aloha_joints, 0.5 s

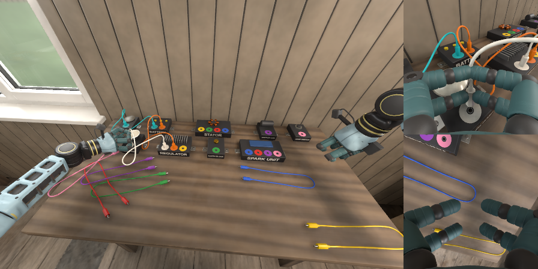R joints 51 68 -33 102 79 -102 94, 483 -378 147, 17 7 -98, 34 -94 0, 22, tips 19 -19 109, 19 20 109, -19 19 109, -19 -19 109. L joints 13 60 -19 81 139 -38 5, 596 347 75, 75 -63 -23, -64 -77 0, 0, tips 19 4 107, 19 -5 107, -19 -10 106, -19 10 106. Torso joints 641. Base. Camera 134 6 528, 73 6 -68, 8 -100 0
[0.235, 1.045, -0.323, 1.418, 2.426, -0.669, 0.090, 0.00, 0.019, 0.004, 0.107, 0.019, -0.005, 0.107, -0.019, -0.010, 0.106, -0.019, 0.010, 0.106, 0.890, 1.189, -0.575, 1.775, 1.384, -1.775, 1.646, 0.20, 0.019, -0.019, 0.109, 0.019, 0.020, 0.109, -0.019, 0.019, 0.109, -0.019, -0.019, 0.109, 0.641, 0.000, 0.000, 0.000]

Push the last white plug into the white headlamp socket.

[0.201, 1.015, -0.295, 1.379, 2.445, -0.702, 0.036, 0.00, 0.019, -0.009, 0.093, 0.019, 0.015, 0.085, -0.019, 0.010, 0.087, -0.019, -0.010, 0.086, 0.901, 1.173, -0.581, 1.764, 1.375, -1.784, 1.646, 0.20, 0.019, -0.020, 0.109, 0.019, 0.019, 0.109, -0.019, 0.019, 0.109, -0.019, -0.019, 0.109, 0.641, 0.000, 0.000, 0.000]
